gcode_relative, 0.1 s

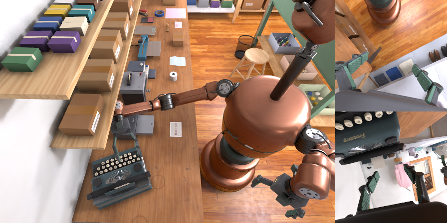R 761 -327 203, 38 90 -23, -92 39 -2, 85. L 459 240 237, 0 0 -100, 0 100 0, 138. Camera 851 53 1042, -40 -42 -81, -73 69 0

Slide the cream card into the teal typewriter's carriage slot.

M2
